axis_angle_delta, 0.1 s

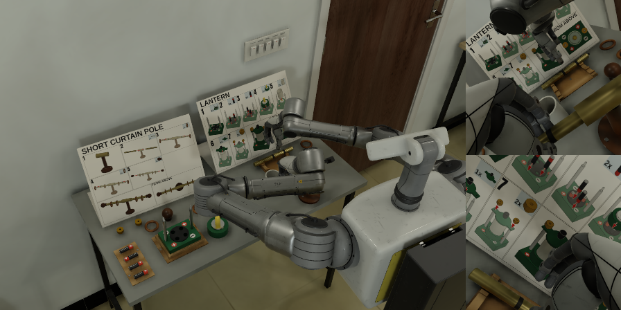R 785 -86 82, -14 -1 -99, 99 10 -14, 34, tips 14 25 134, 26 76 136, 6 76 136, -11 43 71. L 534 -5 135, 1 -2 -100, -100 -7 -1, 14, tips 16 -36 134, 26 -65 135, 7 -65 135, -11 -47 60. Base. Camera -489 763 1441, 65 -34 -68, -45 -89 1

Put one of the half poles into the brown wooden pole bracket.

right position: -0.3 -0.2 -1.4; thumb: 0.0 0.0 0.0; index: 0.0 0.0 0.0; middle: 0.0 0.0 0.0; ring: 0.0 0.0 0.0
left position: 0.0 -0.1 0.0; rotation: -0.83 0.20 -0.51 0.1; gripper: 0.0; thumb: 0.0 0.1 0.0; index: 0.0 -0.1 0.0; middle: 0.0 -0.1 0.0; ring: 0.0 0.0 0.0
base: 0.0 0.0 0.0
